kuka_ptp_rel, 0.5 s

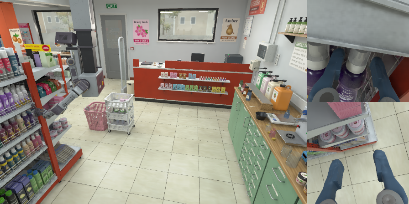R joints 131 -10 22 144 36 36 -131, 312 -200 141, 52 -14 -84, -26 -97 0, 46. L joints 50 38 96 76 -28 10 65, 585 159 149, 93 -36 -8, -36 -93 -1, 40. Torso joints 594. Base. Camera -541 1740 934, -4 -91 -41, -100 4 0

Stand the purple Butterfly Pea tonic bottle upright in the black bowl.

R: PTP_REL {A1 0.03, A2 0.10, A3 -0.07, A4 -0.01, A5 -0.04, A6 0.00, A7 -0.15}
L: PTP_REL {A1 0.81, A2 -2.02, A3 0.06, A4 -2.93, A5 0.72, A6 -0.67, A7 0.61}
